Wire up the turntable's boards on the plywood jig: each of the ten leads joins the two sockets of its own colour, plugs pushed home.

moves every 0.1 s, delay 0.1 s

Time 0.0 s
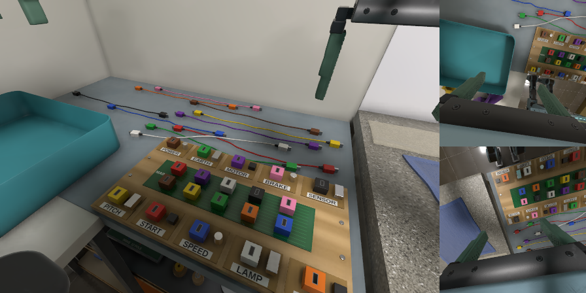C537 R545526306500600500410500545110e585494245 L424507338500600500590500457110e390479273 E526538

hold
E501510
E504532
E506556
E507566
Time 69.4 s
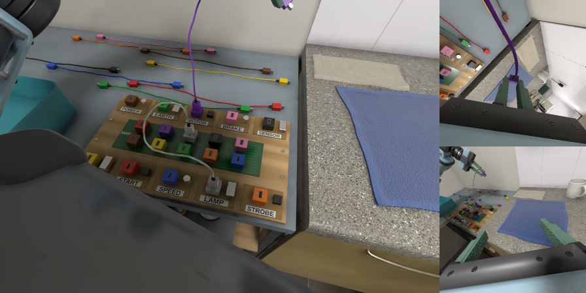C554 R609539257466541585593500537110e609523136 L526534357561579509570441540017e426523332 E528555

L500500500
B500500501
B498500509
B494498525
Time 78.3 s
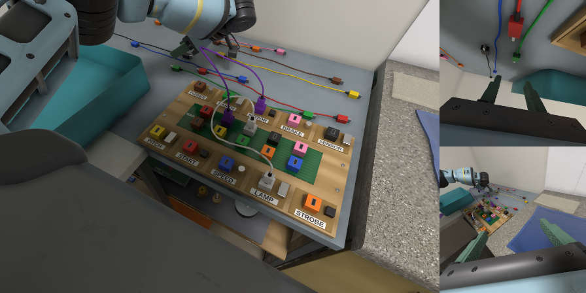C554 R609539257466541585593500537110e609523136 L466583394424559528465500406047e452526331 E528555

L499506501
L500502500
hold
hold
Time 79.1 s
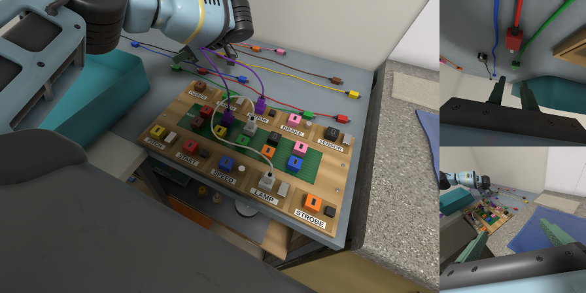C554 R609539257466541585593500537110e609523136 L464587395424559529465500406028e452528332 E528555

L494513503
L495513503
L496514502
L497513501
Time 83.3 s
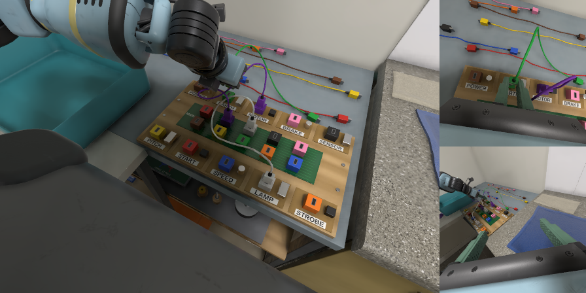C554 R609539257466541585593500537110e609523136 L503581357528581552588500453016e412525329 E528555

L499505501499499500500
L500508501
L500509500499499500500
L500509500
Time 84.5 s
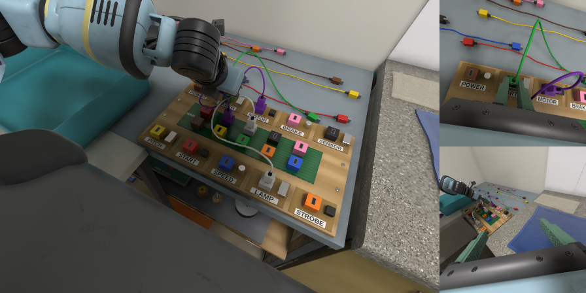C554 R609539257466541585593500537110e609523137 L503587357527581552589499454016e413529330 E528555

hold
hold
hold
hold
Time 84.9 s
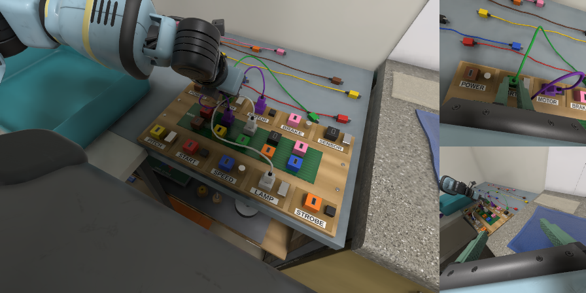C554 R609539257466541585593500537110e609523137 L503587358527581552589499454016e413529331 E528555

L500508500498500501500
L500504500499500500500e500498500
L500502499
L500501499499500500512
hold
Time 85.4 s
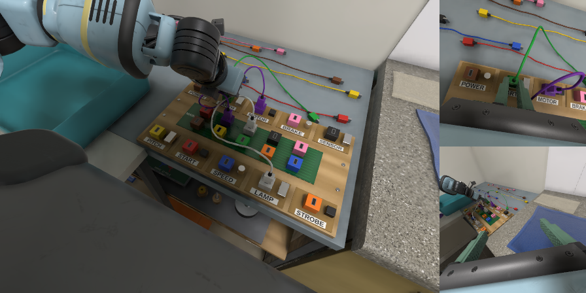C554 R609539257466541585593500537110e609523136 L503587357527581551589499455022e413528330 E528555

hold
hold
L500498501
L501486503497500502500
L503471505494500504500
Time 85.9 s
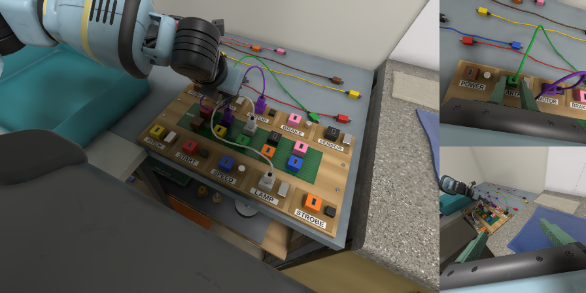C554 R609539257466541585593500537110e609523136 L503587357527582551589499454028e413528330 E528555

L507456507489497506500
L511447508484492508500e530467500
L516444505481485508500
L520447502480480507500
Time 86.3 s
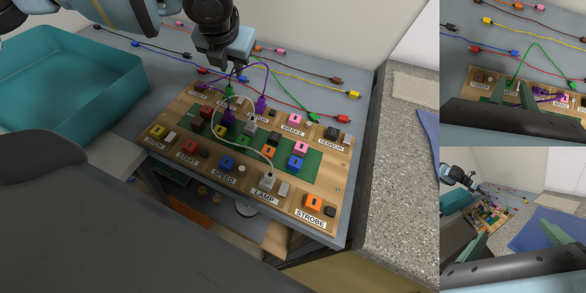C554 R609539257466541585593500537110e609523136 L506570360518590539591499459028e420518330 E528555

L524456499481479506500
L526465497482479504500
L528472496482480502500
L528482494482483501500
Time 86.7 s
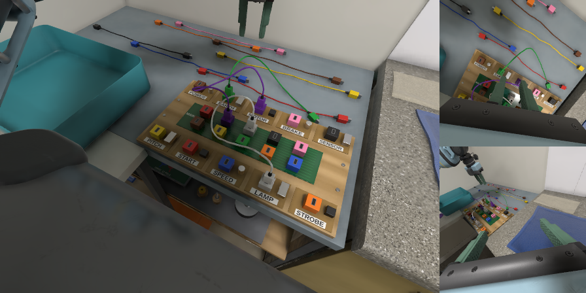C554 R609539257466541585593500537110e609523136 L517549360502599510600499492028e449508327 E528555

L528492493482486500500
L528498492482486499519
L529506489482485498500
L532512488482484496500
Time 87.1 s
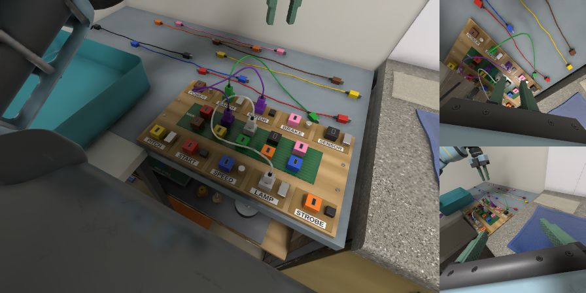C554 R609539257466541585593500537110e609523136 L528545357502599486599500511029e465510324 E528555

L533519487481482495500
L534528485480479493500
L533537485479477491500
L528539488480478489500e478534521
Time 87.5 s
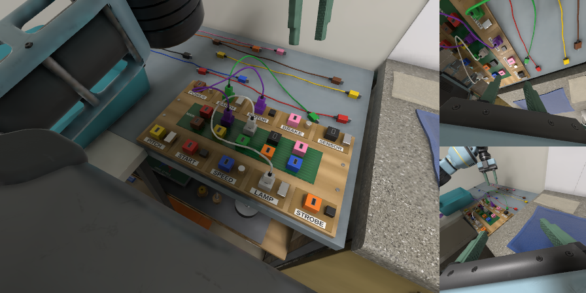C554 R609539257466541585593500537110e608523137 L544555350519589458591499541047e479523320 E528555

L523539490481480488500e467536522
L518541491482483487500
L514544493483486486500
L509538496488492489500
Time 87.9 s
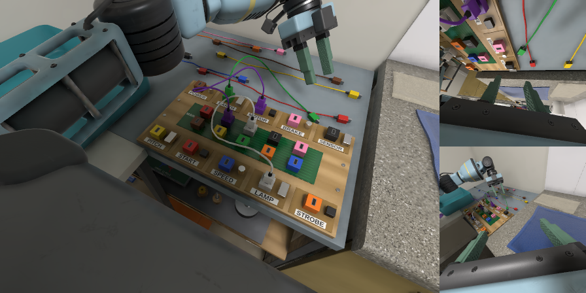C554 R609539257466541585593500537110e609523136 L553570346543572446578500563047e470536326 E528555

L505529498493497493500
L503518499
L501513500499500499500
hold
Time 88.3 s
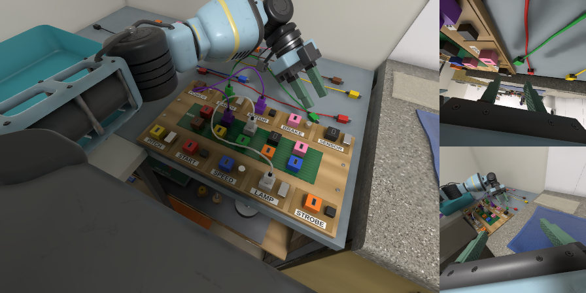C554 R609539257466541585593500537110e609523136 L556583344555559441573500568047e467548327 E528555

L499503500
hold
hold
L503503499500499500485
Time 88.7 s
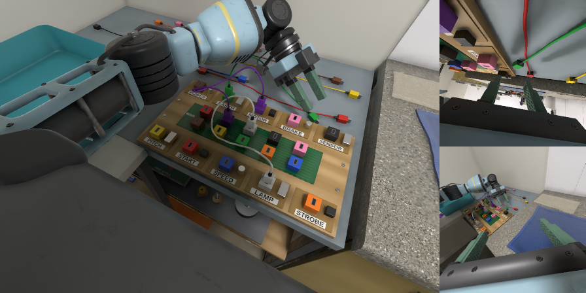C554 R609539257466541585593500537110e609523136 L556585344555559441573500568047e467549327 E528555

L505507499
L507512498500498500500
L508515498500497500500
L506516497
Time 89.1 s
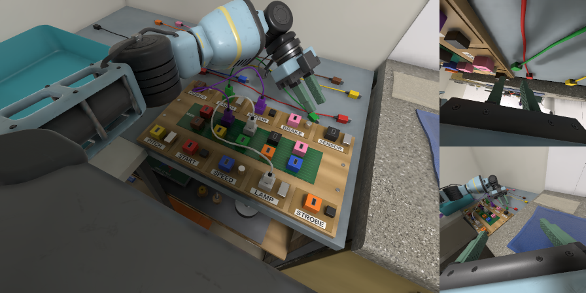C554 R609539257466541585593500537110e609523136 L558588344556559442572500570032e468550326 E528555

L504515498
L502511499
L501507499
L501508499501500500467
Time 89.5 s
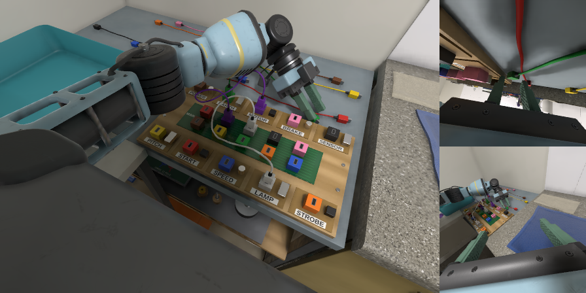C554 R609539257466541585593500537110e609523136 L559593343557558442571500571033e470553325 E528555

hold
hold
hold
hold
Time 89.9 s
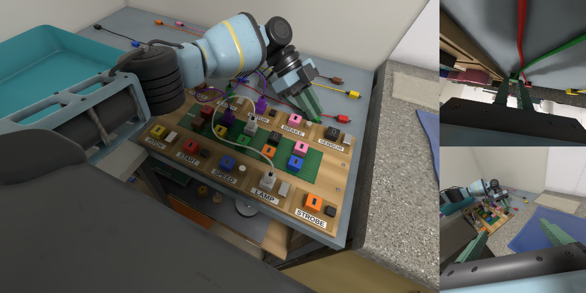C554 R609539257466541585593500537110e609523137 L559593343557558442571500570016e470554325 E528555

hold
L501503501
L501502501
L502500502
L502499503
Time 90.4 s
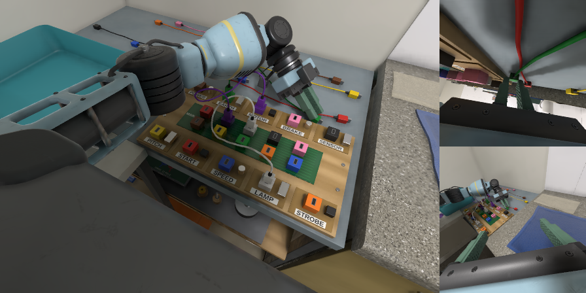C554 R609539257466541585593500537110e609523136 L559593343557559443571500570016e470553325 E528555

L503499503
L502500502500500500510
hold
hold
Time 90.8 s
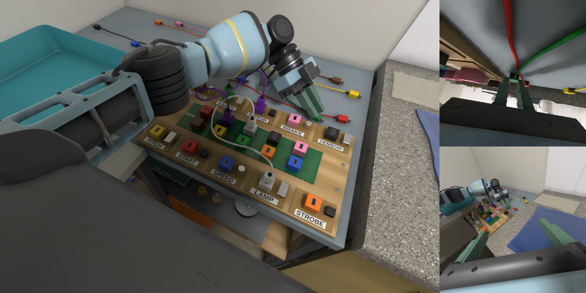C554 R609539257466541585593500537110e609523136 L560593344557559443571500571025e472553324 E528555

hold
hold
L500502500
L501503500
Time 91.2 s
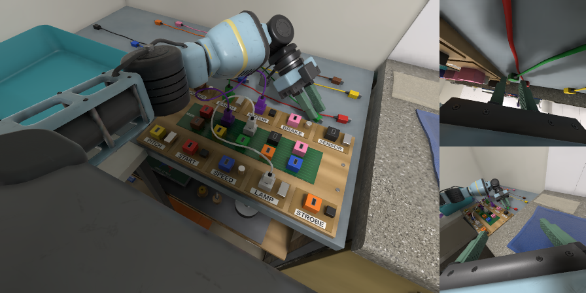C554 R609539257466541585593500537110e609523136 L560593344557559443571500571026e472553324 E528555

L501503500
L501502500
L500502500
hold
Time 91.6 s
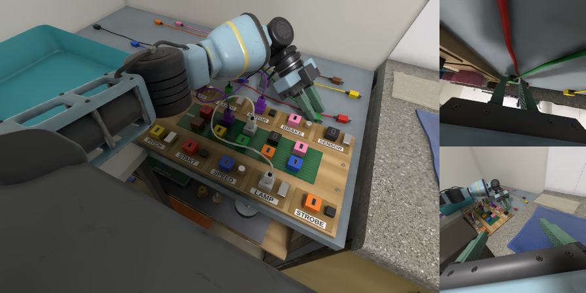C554 R609539257466541585593500537110e609523136 L560594344557559443571500571026e473553323 E528555

L500500500500500500473
hold
hold
hold
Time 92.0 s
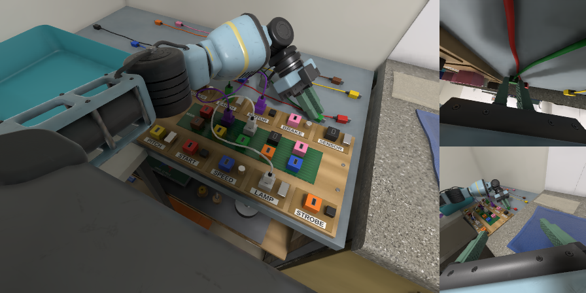C554 R609539257466541585593500537110e609523136 L560594344557559443571500571017e473553323 E528555

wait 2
L499486500503500504500e494487505
L498471499508500508500e491473510
L496454498515502513500e494456508
L494445497520506518500e508445498
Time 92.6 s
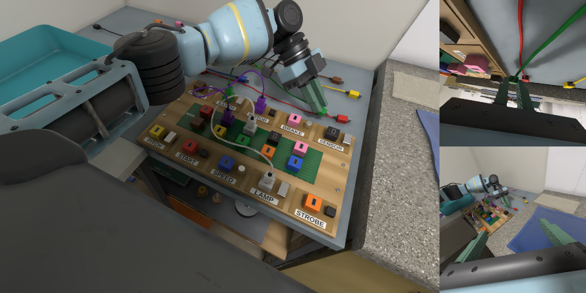C554 R609539257466541585593500537110e609523136 L560583343549571450572500570017e471543326 E528555

L490443496523512520500e520441488
Re500499500 L487445494525517519500
L483447492526519517500
L479446491526520515500
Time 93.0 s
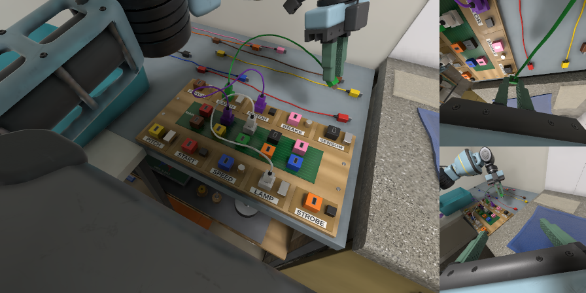C554 R609539257466541585593500537110e608523136 L555558341518595473586498551017e477518320 E528555

L472456488524521513500
L467455485521522509500
L461465482516522506500
L457475480512521503500
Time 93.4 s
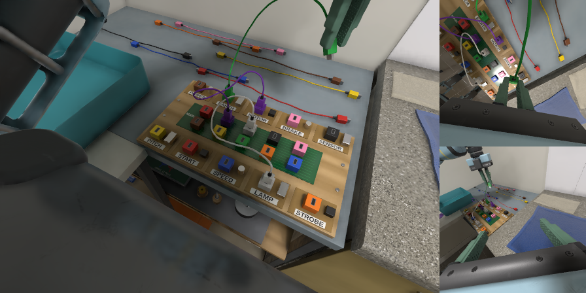C554 R609539257466541585593500538110e609523137 L541541335500600502598500521017e467501319 E528555

L457489480511520502500
L460503481512519502500
L463514481513518501500
L466526483514518500500
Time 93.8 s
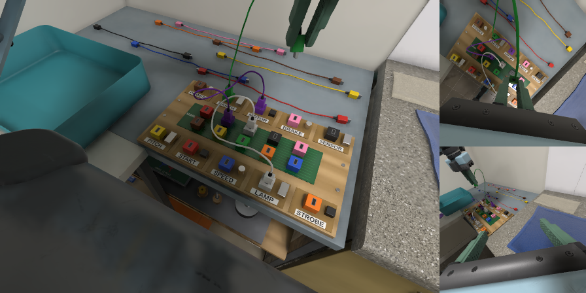C554 R609539257466541585593500538110e609523136 L523541326501598522600501493017e448497322 E528555

L469537485515520498500
L474548488516521497500e467514509
L480554490517521496500e474518509
L486554492515519496500e483522510
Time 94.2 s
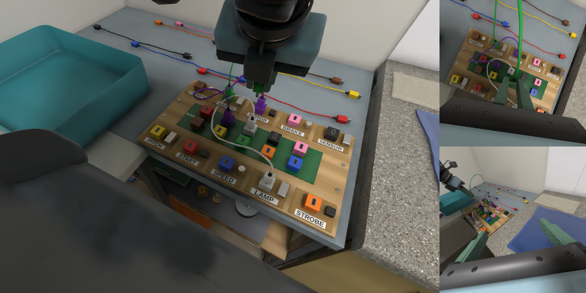C554 R609539257466541585593500537110e609523136 L512560321515589543593502464017e434503326 E528555

L492546494512513495500e494522509
L496536496508507496500
L499526498504502498500
L500518500502500499500
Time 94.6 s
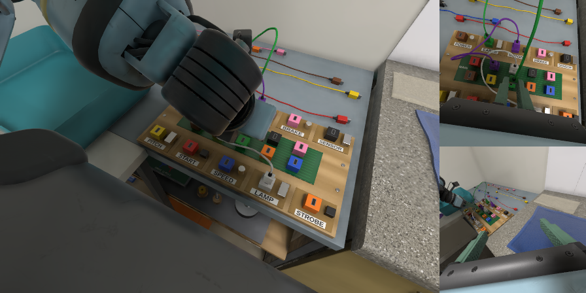C554 R609539257466541585593500537110e609523136 L510576319525582552588503453017e433511329 E528555

L500513500502500499500
L500508500
hold
L500501500
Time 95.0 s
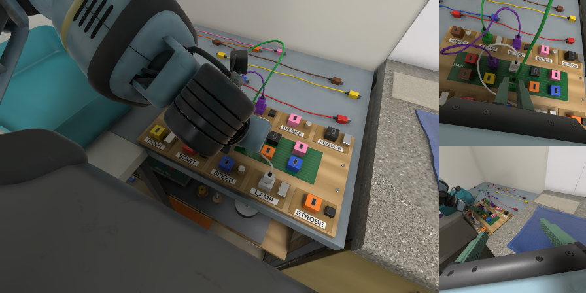C554 R609539257466541585593500537110e609523136 L509580319525581553588503453017e435514330 E528555

hold
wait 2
L500502500
L501505500499499500500
L501508500498499501500
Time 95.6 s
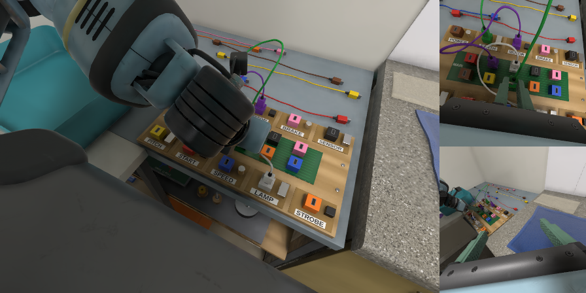C554 R609539257466541585593500537110e609523136 L509581319525581553588503453017e435514331 E528555

L500508500
L500509500
L500509500499500500500e503503500
L500510500
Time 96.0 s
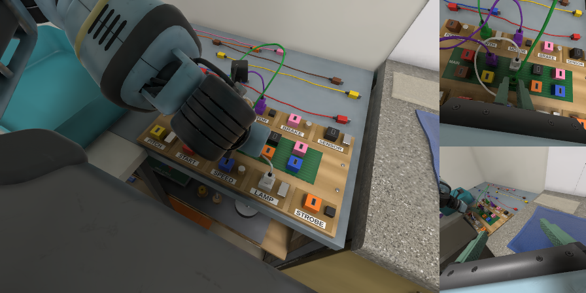C554 R609539257466541585593500537110e609523136 L510585319524582552589503454017e436516331 E528555

L500512500498500501500
L500514499
L500514500
L500512500497500501500
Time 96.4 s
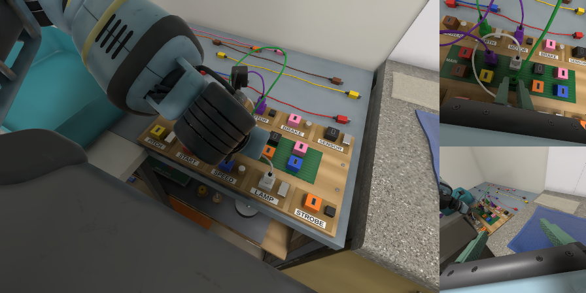C554 R609539257466541585593500537110e609524137 L510587319524581553589503454016e437518332 E528555

hold
hold
L500508500498500502500
L500504500499500501500
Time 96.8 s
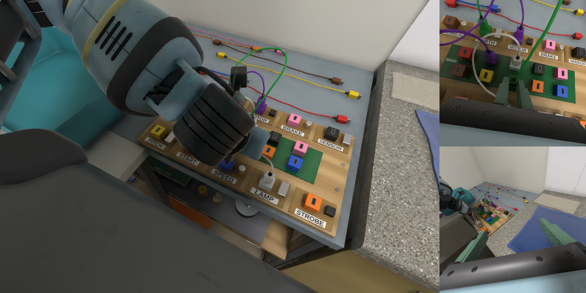C554 R609539257466541585593500537110e609524137 L510587319525581553589503454016e437518332 E528555

L500502500
L500501500499501501512
hold
hold
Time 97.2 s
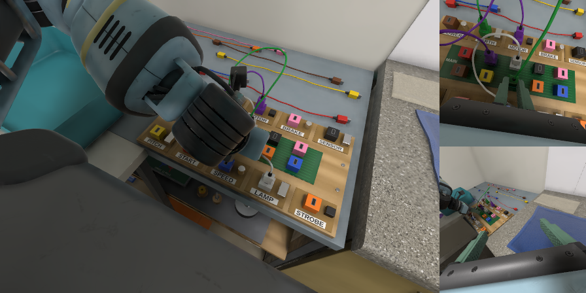C554 R609539257466541585593500537110e609523136 L510587319525581553589503454025e437518331 E528555

hold
L499498500
L499487500500501502500
L499474501501502506500e499478494
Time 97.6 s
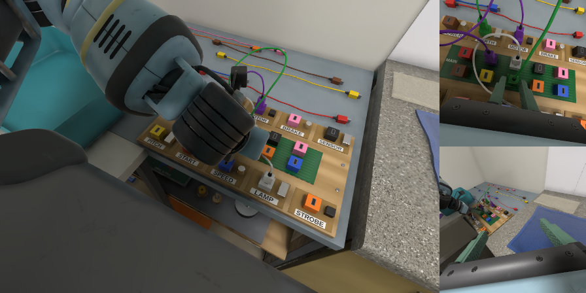C554 R609539257466541585593500537110e609523136 L509585319524582552588504453028e436516331 E528555

L498458504503506512500e498465489
L496446506504509517500e496459485
L492440510503510521500
L489440515502511523500
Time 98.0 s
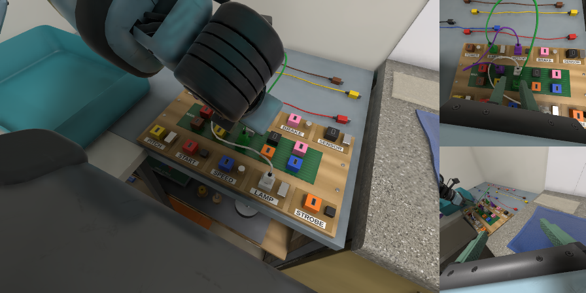C554 R609539257466541585593500537110e609523136 L508563322511584553579525444028e434501325 E528555

L485443521501511523500
L480447527501511521519
L475455535501508516500e478489491
L471464541500505510500e472497494
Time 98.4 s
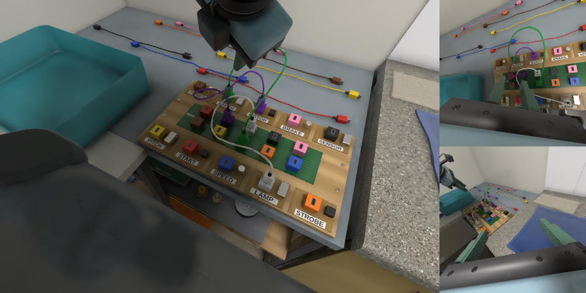C554 R609539257466541585593500537110e609523136 L499540333495584553559546433045e427493320 E528555

L469476544500502505500e468504497
L469487544
L477497534
L485503522
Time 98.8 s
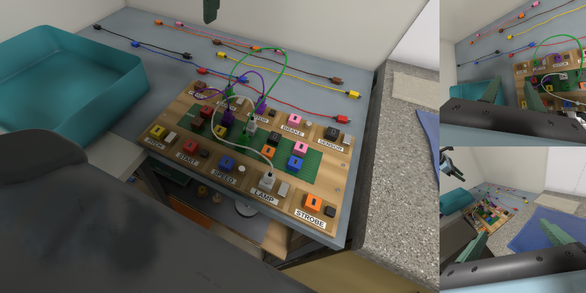C554 R609539257466541585593500537110e609523136 L487534350493585553556547432047e415496320 E528555

L494503509
L498501502
L500500500
hold
B500500499
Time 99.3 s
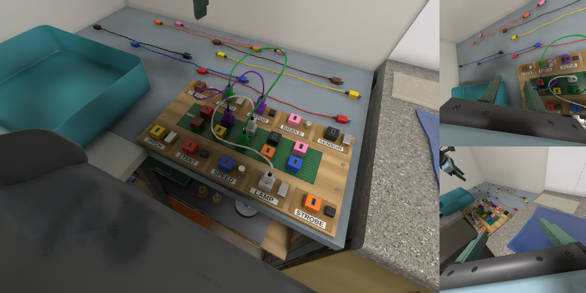C554 R609539257466541585593500537110e609523136 L485534353493584554555548432047e413498320 E528555

B502500490
B506501473
B510501455
B513502443
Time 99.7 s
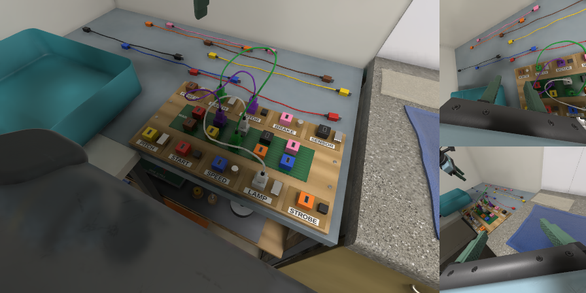C554 R609539257466541585593500537110e610524138 L486534353493584554555548432047e411498319 E528555

B514502439
B513502442
B511501452
B507500468
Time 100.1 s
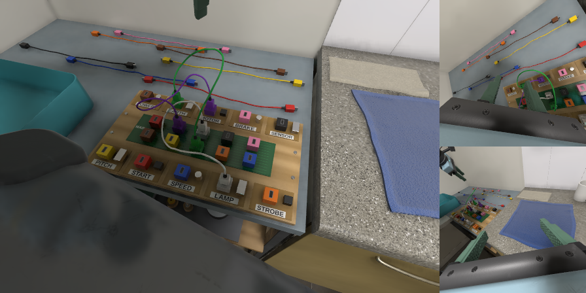C554 R609539257466541585593500537110e610523138 L485535353493584554555548432047e411497318 E528555

B503500486
hold
hold
hold
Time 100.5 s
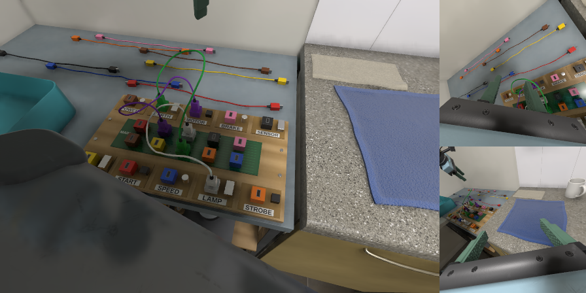C554 R609539257466541585593500537110e609523136 L485534353493584554556548432047e414498320 E528555

hold
hold
hold
hold
L495502506500500501500
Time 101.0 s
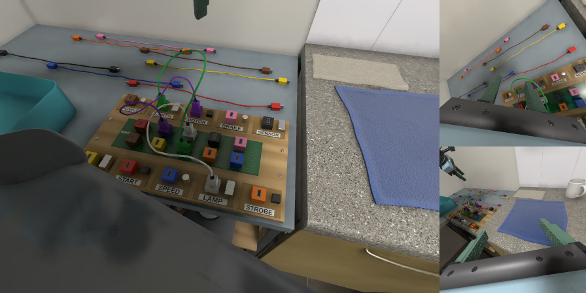C554 R609539257466541585593500537110e609523136 L485534353493584554555548432047e413498320 E528555

L489505515500502503500
L479513529499506511500
L470521541497510520500
L464526548495513526500e498511505
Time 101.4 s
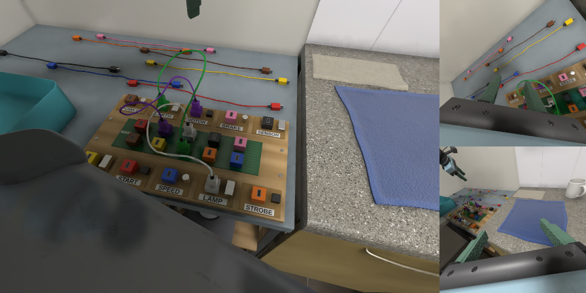C554 R609539257466541585593500537110e609523137 L481537359489584554549551430047e411500321 E528555

L463528549494515528500e502509505
L463529549492515529500
L463530549490515530500
L464531549489514530500
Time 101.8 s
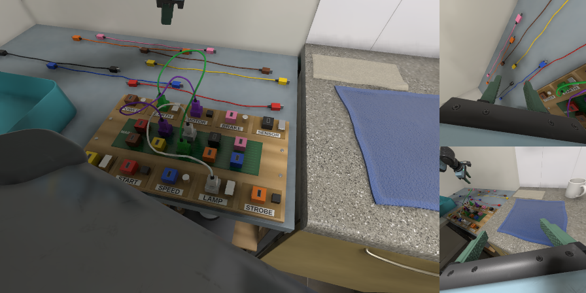C554 R609539257466541585593500537110e609523136 L463551383465580549506554416047e413507325 E528555

L465532549488513529500e521513510
L466534548486513528500e528515512
L467534546485512527500e530525514
L470535542484511524500e530534514
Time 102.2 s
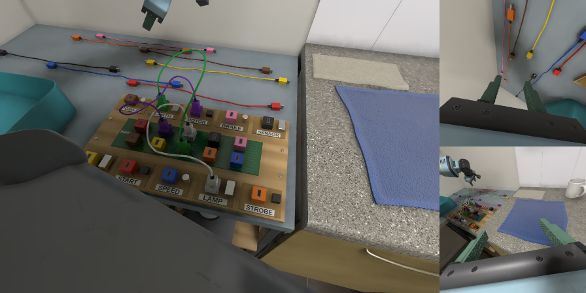C554 R609539257466541585593500537110e609523136 L449563401445571544473535410047e421512328 E528555

L473536539484509522500e532542512
L478533531489506516500e529539508
L484531523493504509500
L491523514497502504500
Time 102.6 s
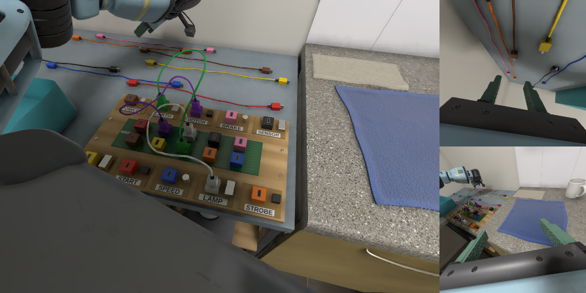C554 R609539257466541585593500537110e609523136 L435580418429560537455502411047e436531333 E528555

L497516507
L501507503
L501503501
hold
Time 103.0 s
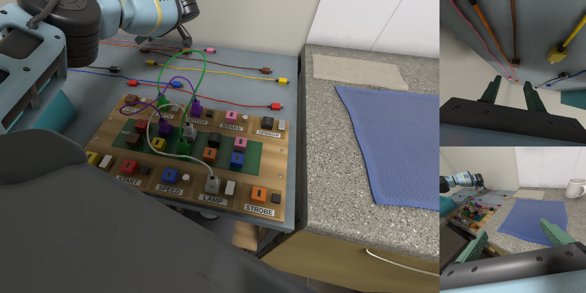C554 R609539257466541585593500537110e609523136 L434585421428559537454500411047e439535334 E528555

L500500500
L500500500500501500486
L499503501
L497507502500502500500
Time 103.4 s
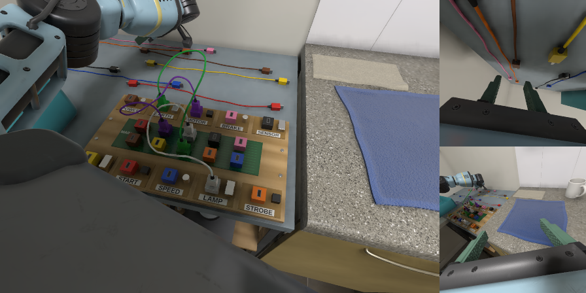C554 R609539257466541585593500537110e609523136 L433585421429559538453500412038e438535334 E528555

L495512503500504500500
L492515503500504500500
L493517503500503500500
L496516502500502500500
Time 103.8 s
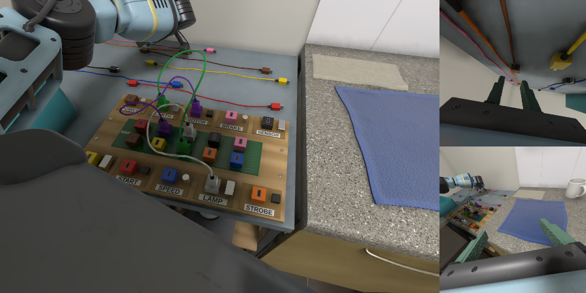C554 R609539257466541585593500537110e609523136 L431591422430559541449500414033e435537334 E528555

L498512501
L499508500
hold
hold
